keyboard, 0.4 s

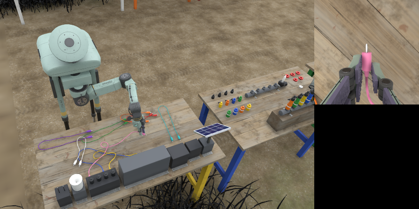R -6 1484 1191, 20 98 -4, -36 3 -93, 14. Base. Camera 2399, 5 71 71, 100 -7 0

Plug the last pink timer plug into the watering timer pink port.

> a1 f11 s71 k1 e32 j1 x14
